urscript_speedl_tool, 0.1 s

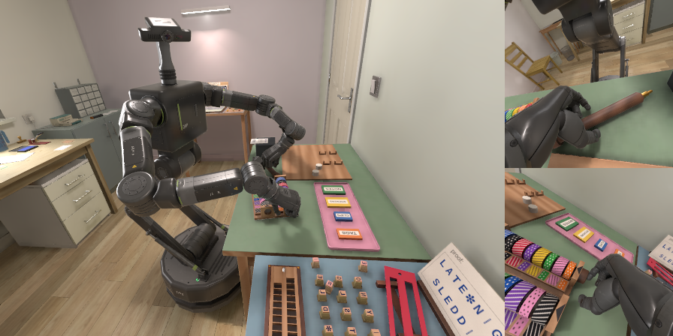R 83 498 618, -2 96 26, 100 0 7, 20, tips 15 22 124, 15 71 125, 7 43 74, -10 40 66, -21 39 59. L 53 520 1002, -7 97 23, 95 0 31, 28, tips 15 -17 124, 15 -77 126, 6 -43 74, -10 -40 65, -22 -40 59. Base. Camera 547, -3 46 89, 100 6 0

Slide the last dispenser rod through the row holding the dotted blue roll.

speedl(in_tool([0.103, 0.000, -0.155, 0.00, 0.00, 0.00]), a=5) # right
rq_move(201) # right
set_thumb([0.000, 0.000, 0.000]) # right
set_index([0.000, 0.000, 0.000]) # right
set_middle([0.000, 0.000, 0.000]) # right
set_ring([0.000, 0.000, 0.000]) # right
set_little([0.000, 0.000, 0.000]) # right
speedl(in_tool([0.042, 0.043, -0.149, 0.08, 0.01, -0.35]), a=5) # left
rq_move(165) # left
set_thumb([0.000, 0.000, 0.000]) # left
set_index([0.000, 0.000, 0.000]) # left
set_middle([0.000, 0.000, 0.000]) # left
set_ring([0.000, 0.000, 0.000]) # left
set_little([0.000, 0.000, 0.000]) # left
set_base([0.000, 0.000, 0.00])
